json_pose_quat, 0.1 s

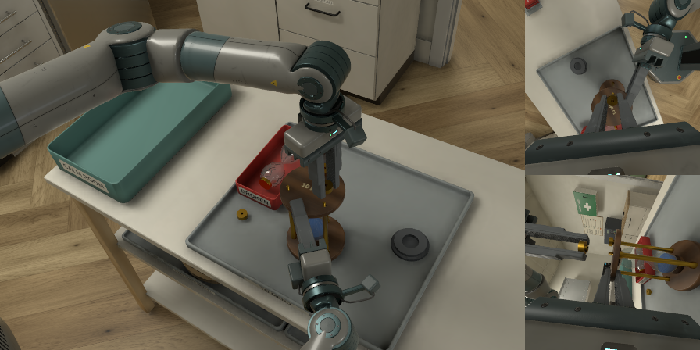R 611 166 184, 36 93 0, 0 0 -100, 10. L 657 135 253, 0 -1 -100, -99 -12 0, 23. Base. Camera 309 -376 1015, 27 60 -76, 84 -52 -11
{"right": {"position": [0.611, 0.166, 0.184], "rotation": [0.696, -0.694, 0.133, -0.129], "gripper": 0.010}, "left": {"position": [0.657, 0.135, 0.253], "rotation": [0.002, 0.750, -0.662, 0.002], "gripper": 0.023}, "base": [0.000, 0.000, 0.000]}

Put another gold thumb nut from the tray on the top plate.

{"right": {"position": [0.612, 0.166, 0.183], "rotation": [0.696, -0.693, 0.134, -0.129], "gripper": 0.000}, "left": {"position": [0.656, 0.137, 0.233], "rotation": [0.002, 0.749, -0.662, 0.001], "gripper": 0.016}}
